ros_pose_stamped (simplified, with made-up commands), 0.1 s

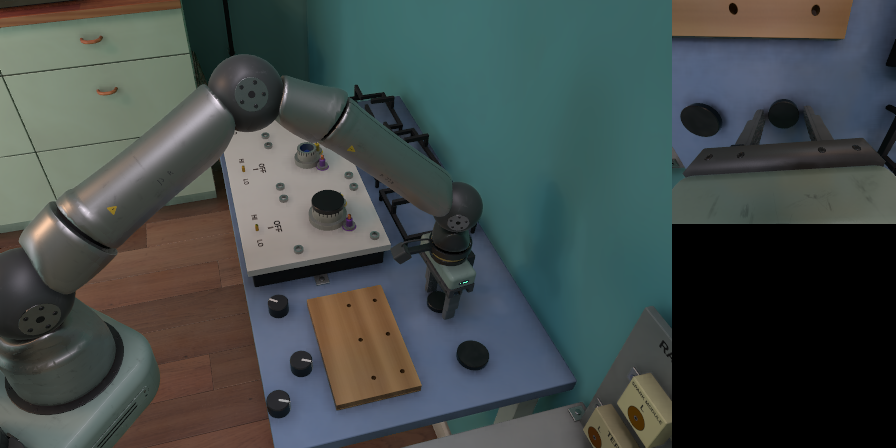R 487 -420 19, 0 0 -100, 66 75 0, 56. Base. Camera -192 -582 854, 63 35 -69, 48 -88 0
pose: {position: {x: 0.4872, y: -0.4201, z: 0.0193}, orientation: {x: -0.350, y: -0.937, z: 0.000, w: 0.000}}
gripper: {position: 0.0560}
base: {forward: 0.0000, left: 0.0000, turn_left: 0.000}

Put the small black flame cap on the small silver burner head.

gripper: {position: 0.0160}
